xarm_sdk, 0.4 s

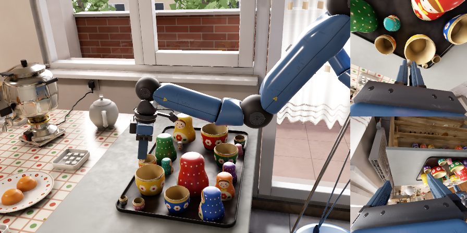R 408 -223 230, 47 39 -79, -64 77 0, 94. L 556 500 129, 13 11 -99, -69 73 0, 11. Base. Camera -122 1113 676, 59 -69 -42, -77 -63 -5
right.set_servo_cartesian([408.0, -223.3, 229.6, -180.0, 37.9, -140.2])
right.set_gripper_position(850)
left.set_servo_cartesian([556.2, 499.9, 129.2, -179.7, 9.7, -136.4])
left.set_gripper_position(102)
base.move(0.0, 0.0, 0.0)

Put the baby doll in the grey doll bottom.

right.set_servo_cartesian([408.1, -223.3, 229.5, -180.0, 37.8, -140.2])
left.set_servo_cartesian([547.9, 589.6, 101.7, -179.8, 10.0, -127.5])
left.set_gripper_position(0)
base.move(0.0, -0.1, 0.0)
